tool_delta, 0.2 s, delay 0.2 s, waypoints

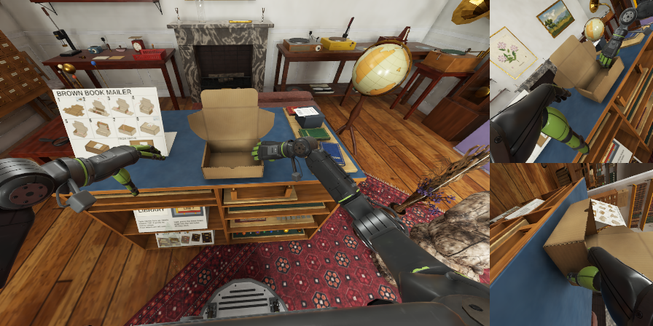R 85 518 512, -5 81 59, -100 -6 1, 8, tips 15 54 123, 21 75 125, 4 77 124, -12 77 121, -27 78 109. L -275 361 294, 14 94 31, -43 34 -84, 96, tips 15 12 123, 21 -106 124, 4 -106 126, -13 -107 121, -28 -104 102. Base. Head -4 47. Camera 1393, 0 73 68, 100 0 0

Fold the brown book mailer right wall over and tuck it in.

R501499499500500500492t501506497i500500500r500498500l500499500 L500500500t500499500i500500500m500500500r500500500l500500500 B500500500 E503499
